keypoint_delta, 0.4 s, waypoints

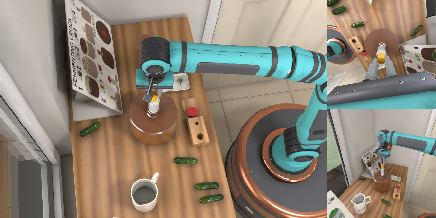R 13 1143 582, 0 100 0, -100 0 0, 21. Camera 2224, 3 91 42, 100 -4 0

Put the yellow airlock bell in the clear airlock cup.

R501518500477500499519500499
